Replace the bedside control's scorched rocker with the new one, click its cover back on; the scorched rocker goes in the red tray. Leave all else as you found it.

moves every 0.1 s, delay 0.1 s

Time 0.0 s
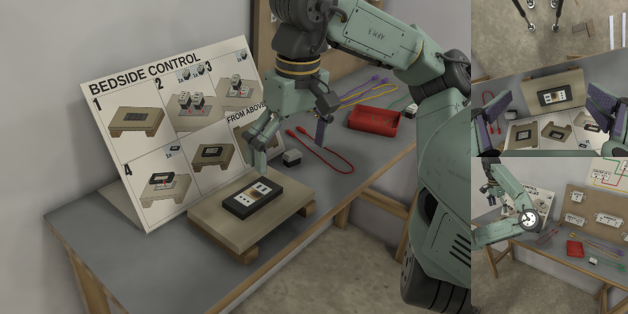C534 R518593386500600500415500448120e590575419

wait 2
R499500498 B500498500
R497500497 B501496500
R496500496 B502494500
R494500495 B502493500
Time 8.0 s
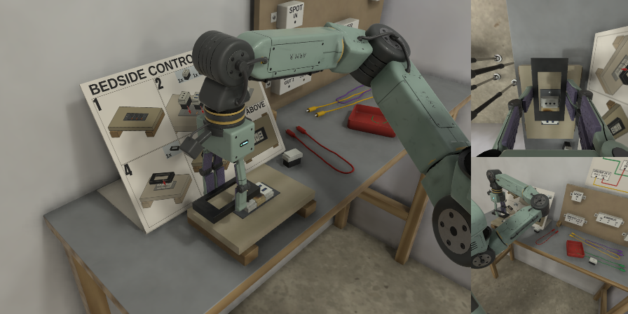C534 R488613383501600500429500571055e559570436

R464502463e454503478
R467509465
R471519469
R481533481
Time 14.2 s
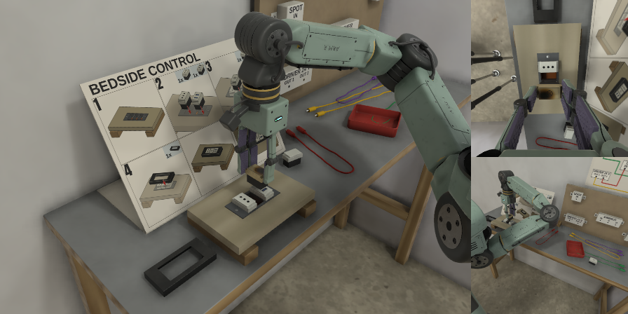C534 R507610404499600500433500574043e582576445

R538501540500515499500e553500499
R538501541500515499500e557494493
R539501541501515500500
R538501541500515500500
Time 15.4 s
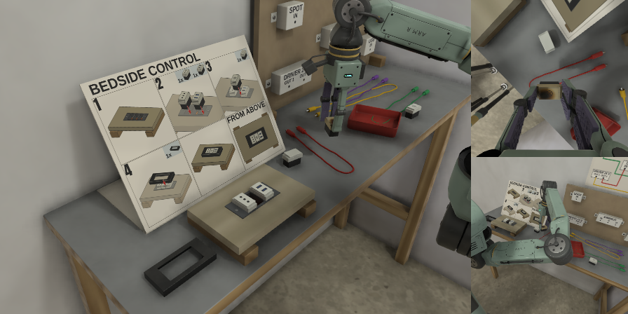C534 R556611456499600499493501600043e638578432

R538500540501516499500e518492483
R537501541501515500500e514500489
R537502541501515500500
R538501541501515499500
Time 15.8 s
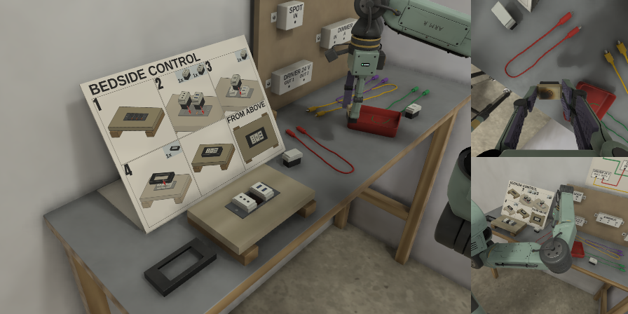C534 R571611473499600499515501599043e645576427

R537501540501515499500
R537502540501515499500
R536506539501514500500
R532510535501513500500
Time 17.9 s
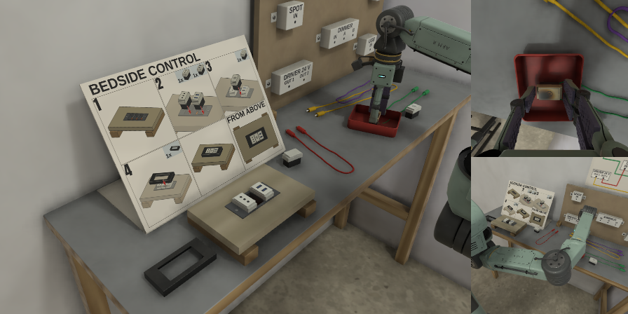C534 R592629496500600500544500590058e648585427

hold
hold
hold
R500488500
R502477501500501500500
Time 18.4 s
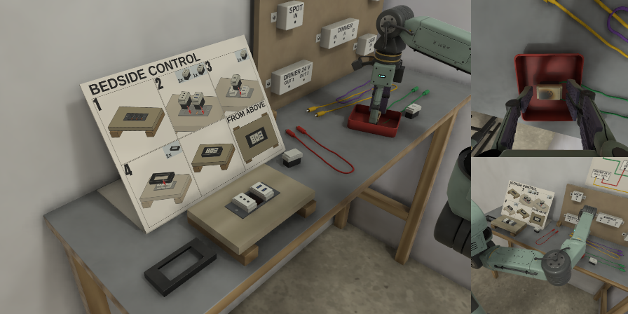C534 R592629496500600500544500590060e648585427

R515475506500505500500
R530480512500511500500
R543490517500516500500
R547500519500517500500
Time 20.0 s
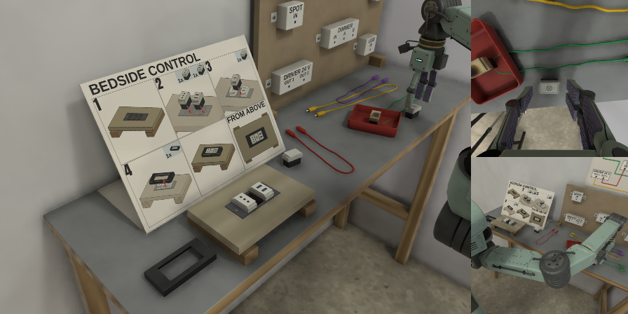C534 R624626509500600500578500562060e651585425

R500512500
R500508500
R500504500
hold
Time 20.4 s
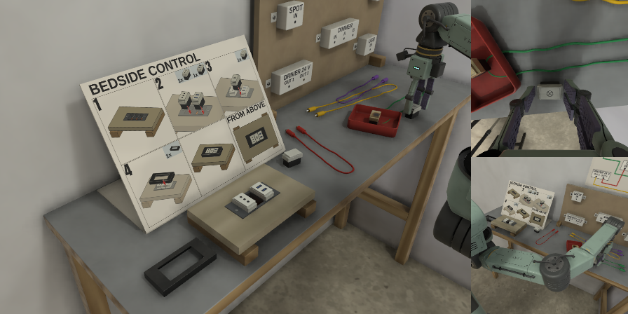C534 R624630509500600500579500562052e652586425

hold
R500500500500500500477
hold
hold
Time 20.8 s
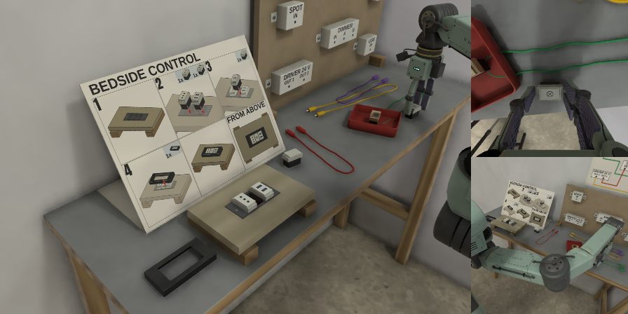C534 R624630509500600500579500562046e652587425

hold
hold
hold
hold
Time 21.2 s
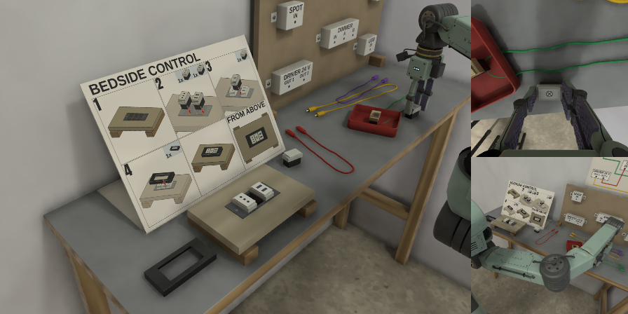C534 R624630509500600500579500562043e652587425

hold
hold
hold
R500487500
R499474499500499500500
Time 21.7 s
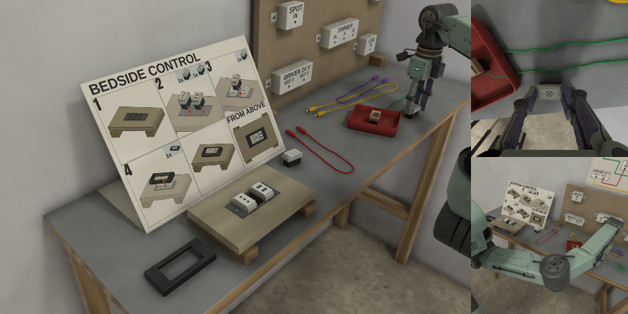C534 R624630509500600500579500562043e651586425

R493460493500497500500
R485457486500494500500
R474465476500489500500
R465479468499485500500
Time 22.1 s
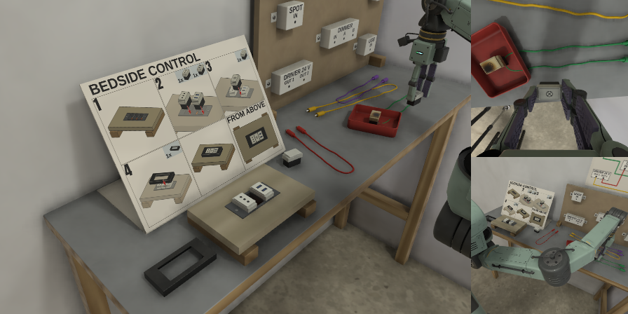C534 R620614505500600501575500567043e650578423

R460492464499484500500
R458498462499483500500
R457500461499483501500
R457500461499483501500
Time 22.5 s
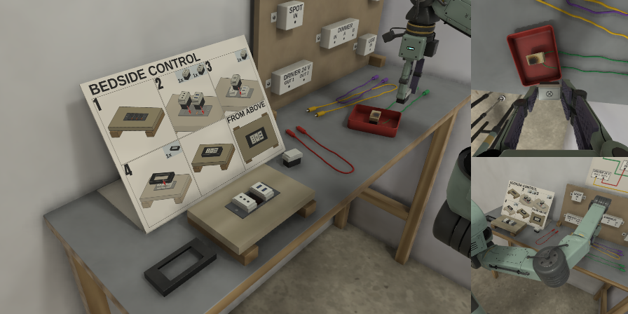C534 R603611490501600501557499582043e653576419

R456501461499483501500
R457501462499483500500
R456501461499482500500
R456500461499482501500
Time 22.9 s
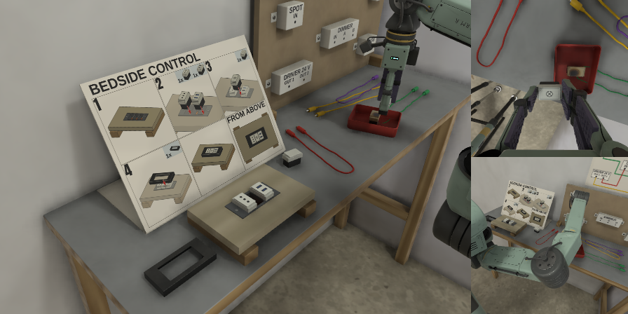C534 R588611476501600501538499592043e653575418

R456500461499483501500
R457500461499483501500
R456501461499483500500
R457500462499483500500
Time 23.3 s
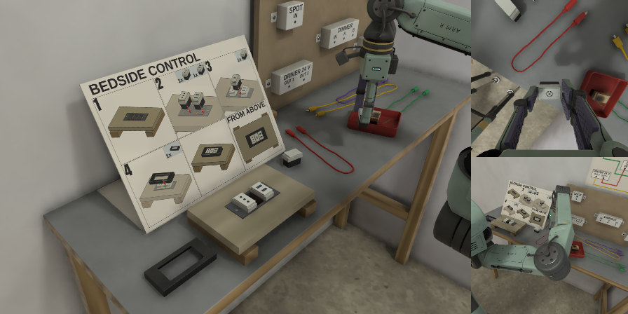C534 R568611458501600501511499599043e646574423

R456500461499482501500
R457500461499482501500
R457500461499483501500
R457500462500483501500
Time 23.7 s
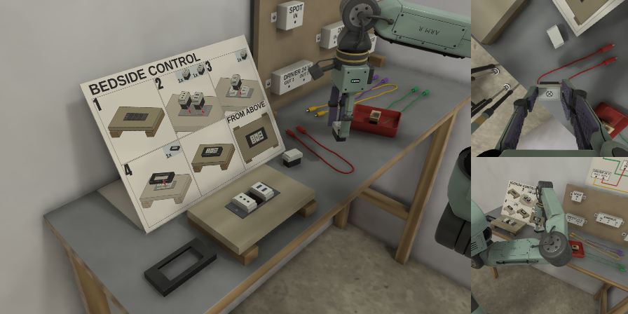C534 R550611442501600500486500599043e635571430

R456500461500483501500
R457500461500483500500
R457500461499483500500
R458500462499483501500e448507521
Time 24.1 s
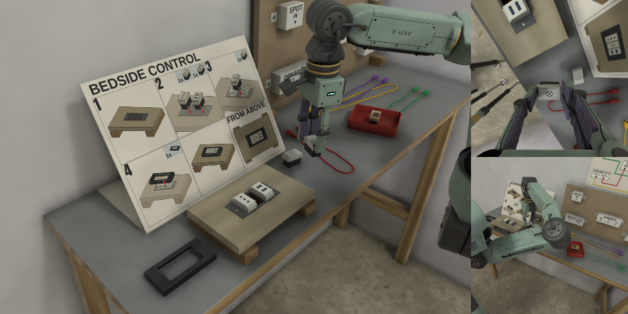C534 R533611426501600501463500593043e618567437

R457500462499483501500e444510520
R457501462500483501500
R458501462500483500500
R461501465500484501500e447502503
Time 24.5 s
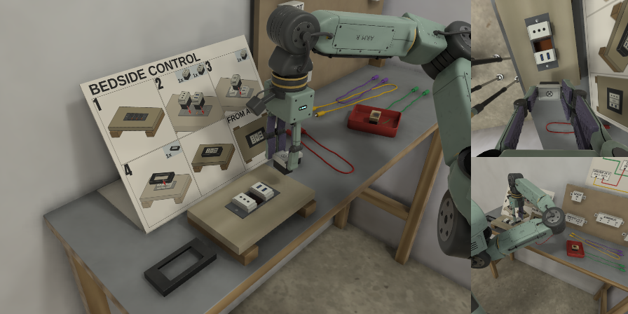C534 R515611410501600500441500581043e594567442

R471506475500488501500e456514506
R481510484499493501500e471516505
R491508492
R497503497500499500500
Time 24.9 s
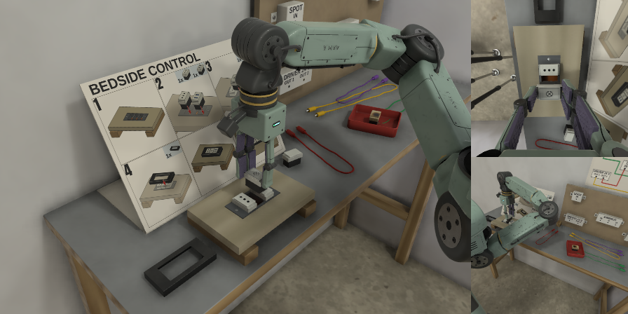C534 R505613401500600500430500572043e582571443

hold
hold
R501505501
R501509501
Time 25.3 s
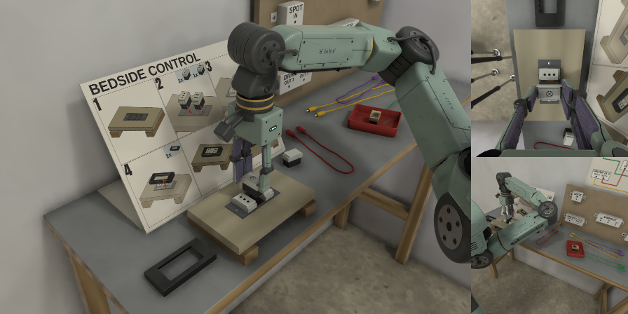C534 R504614400500600500430500571043e581572443

R500512500
R499511500
R499510500
R500509501
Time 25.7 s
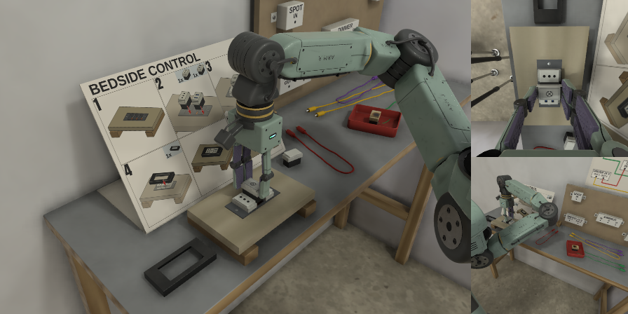C534 R504618400500600500430500571043e581574444

R500510501
R499509501
R499509501
R499508501
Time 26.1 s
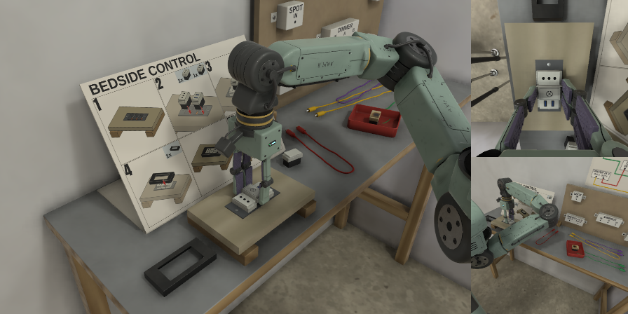C534 R504622400501600500429500571043e581575445

R499509500
R500510500
R500509500
hold
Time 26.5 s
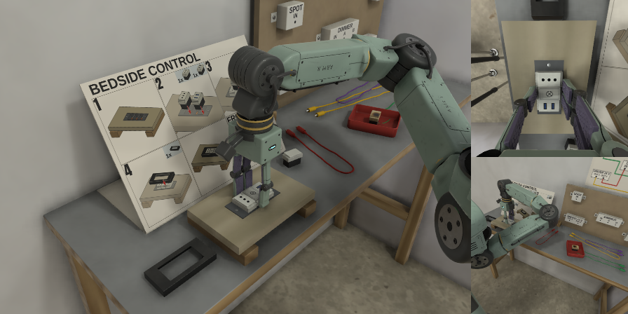C534 R504623400500600500430500571043e581576445

hold
R500504500
R500500500
R500499500
hold
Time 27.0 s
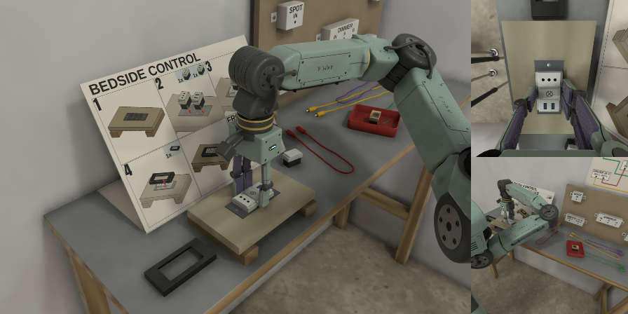C534 R504623400500600500430500571043e581576445

hold
R500499499500500500514
R500499499500500500513
hold
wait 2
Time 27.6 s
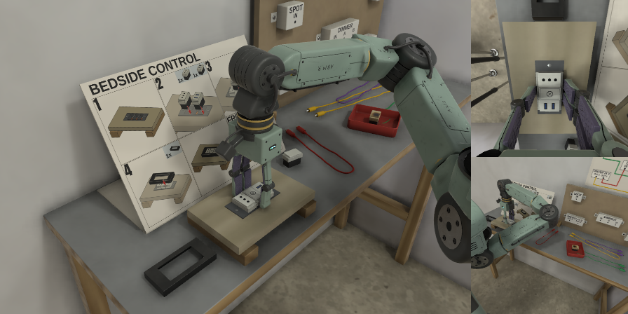C534 R504623400500600500429500571056e581576445

hold
R500494500
R499482500
R491477491500500500516
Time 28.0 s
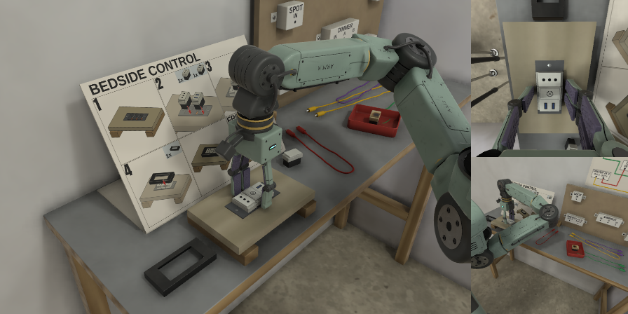C534 R504621400500600500430500571056e581574444

R477482477
R466492464
R461498459e445498484
R460501458e441508483
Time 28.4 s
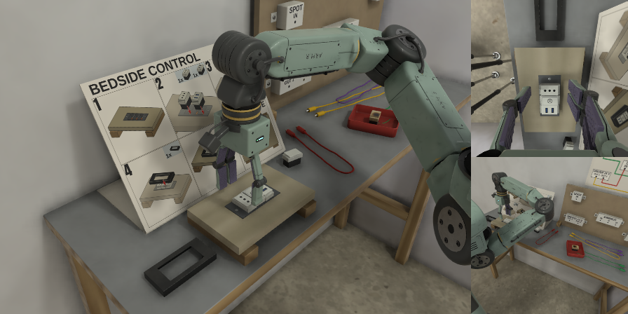C534 R494615389500600500430500571072e564570438

R460503459e445507479
R461507460
R464515462
R473522472
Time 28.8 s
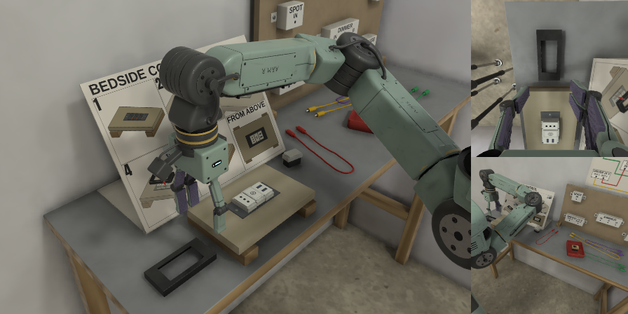C534 R480616375501600500430500571072e548571431

R484525484
R494520494
R499511499
hold
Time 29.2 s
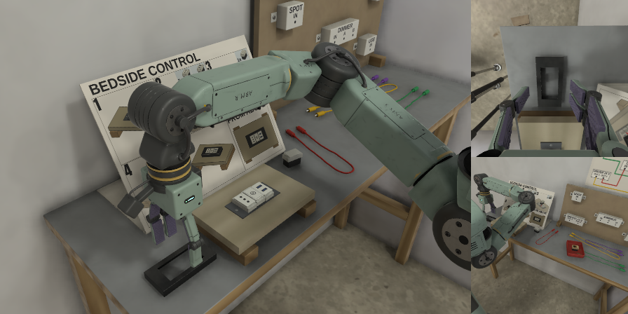C534 R472626366500600500430500571072e539575426

hold
hold
R500507500
R500515500
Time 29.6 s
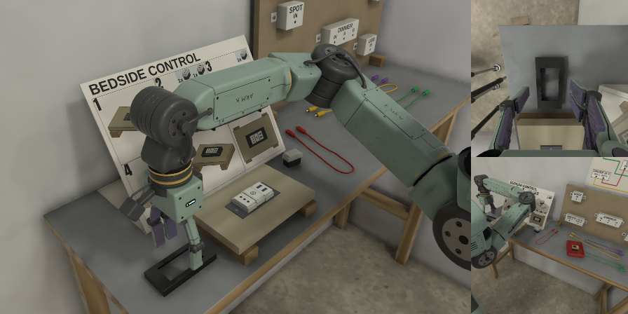C534 R472626366500600500430500571072e539575427

R500519500
R500517501500500500492
R500512500
R500508500
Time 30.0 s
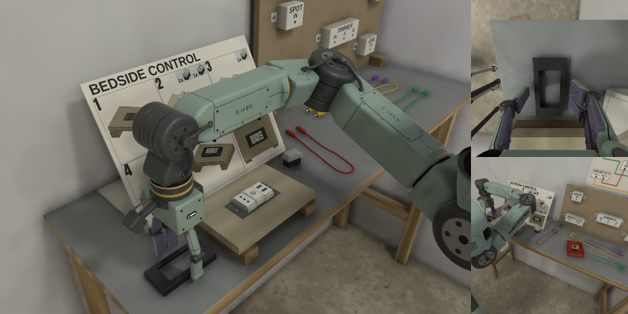C534 R472633367500600500429500571070e538578428

R500504500
hold
hold
R500500500500500500477
hold
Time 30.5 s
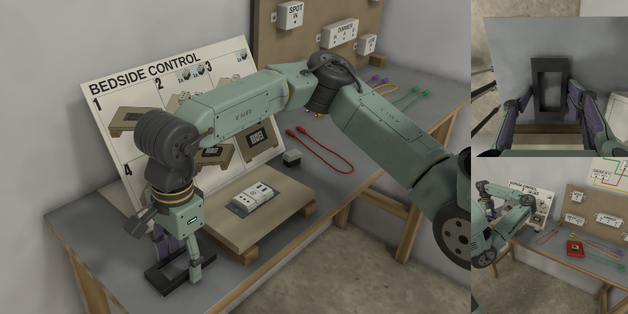C534 R472634367500600500430500571064e538579428

hold
hold
hold
hold
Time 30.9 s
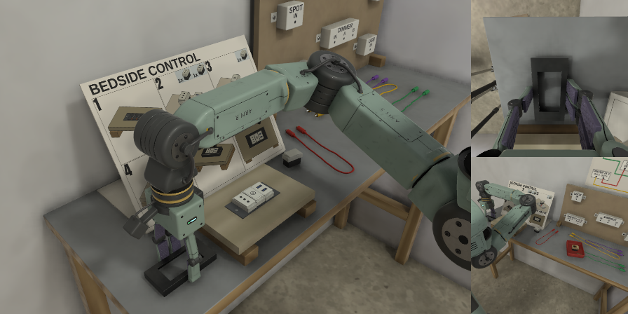C534 R472634367500600500430500571055e538579428

hold
hold
hold
hold
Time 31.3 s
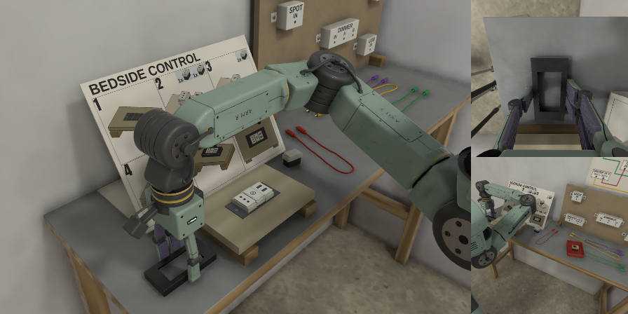C534 R472634367500600500430500571055e538579428

R500489500
R500476500
R501461501
R504455504
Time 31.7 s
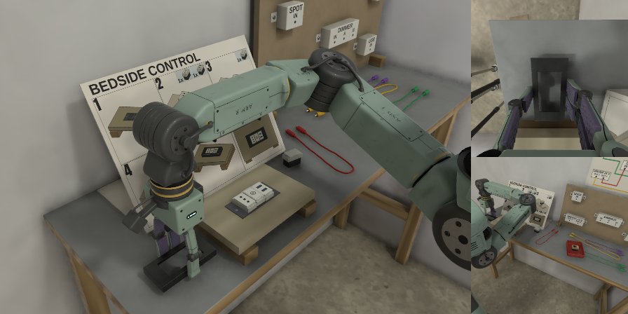C534 R472630367500600500430500571055e539577427

R514460515
R525475526
R534488536
R536497538
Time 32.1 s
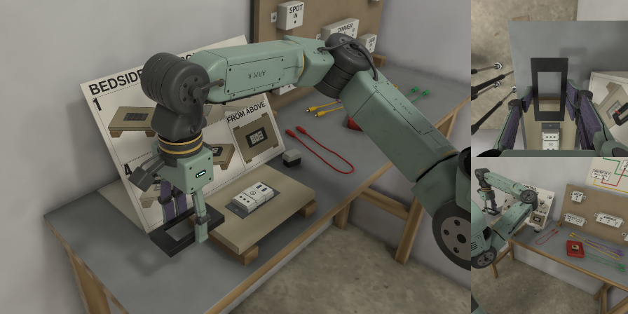C534 R479614374499600500430499571055e550570432

R538501539
R537502539
R536502538
R534503536
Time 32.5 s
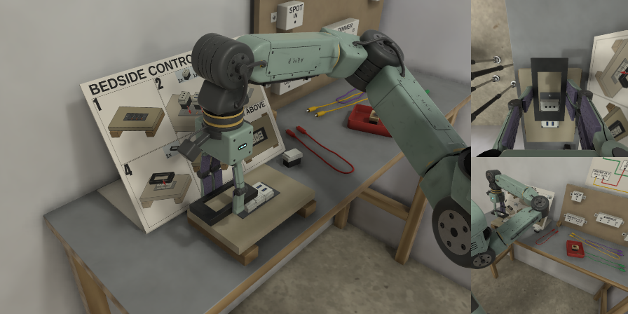C534 R493614388499600500430499571055e565573440

R525507526
R516511517
R507509507
hold
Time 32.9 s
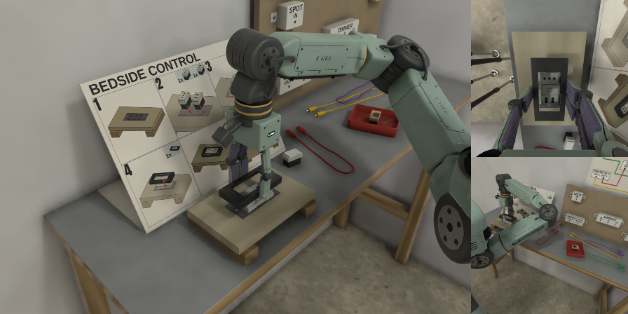C534 R504617400500600500430500571055e579577445

hold
R500500500
hold
R500504500501500500500
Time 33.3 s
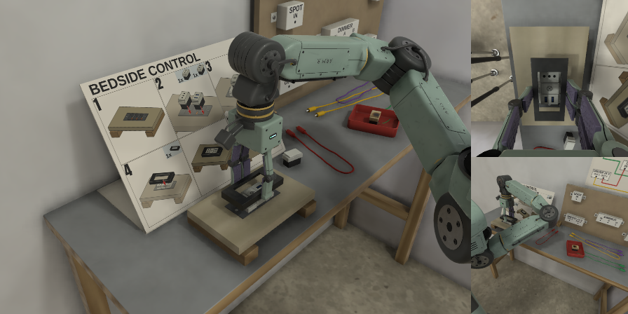C534 R504618400500600500430500571055e579577445

R500507499503500501500
R500509499503500501500
R500509499502500501500
R500509499
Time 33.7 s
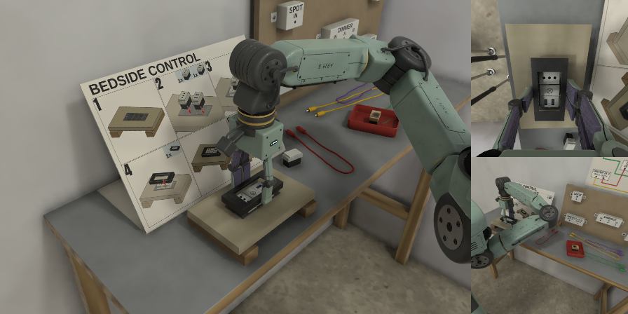C534 R504620400499600503430497571055e579577445

R500507500
R500504501
R500502503
R500502504501500500500
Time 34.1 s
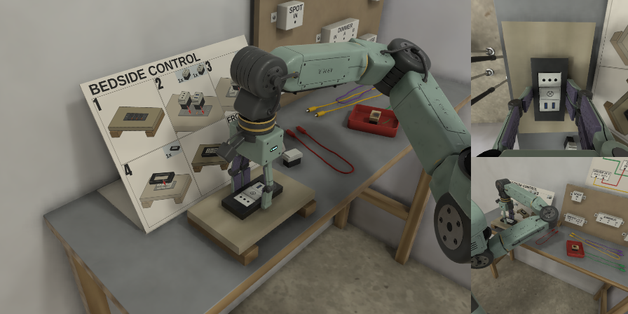C534 R504623400499600503429497571055e579578446

hold
R500502502498500499500
R500503501496500499500
R500504500
